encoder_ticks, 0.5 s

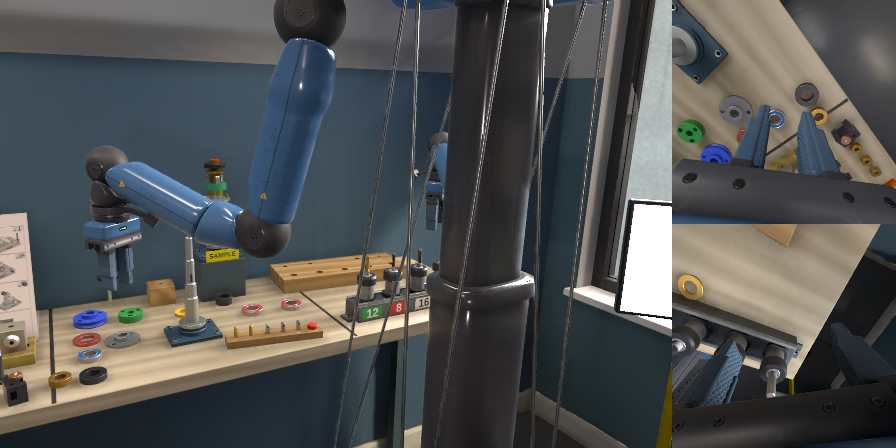R joints 27 9 106 0 -115 123, 430 -396 194, -1 0 -100, 49 -87 -1, 94. L joints 45 7 107 0 -115 -9, 351 490 190, 0 -1 -100, -59 81 0, 30. Torso joints 826. Base. Camera -703 635 548, 83 -50 -24, -51 -86 2
2359,2149,3255,2048,734,3448,94,2565,2131,3269,2050,741,1944,30,826,0,0,2048

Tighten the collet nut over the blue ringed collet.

2299,2258,3147,2047,737,3272,94,2565,2131,3269,2051,741,1944,30,826,0,0,2048
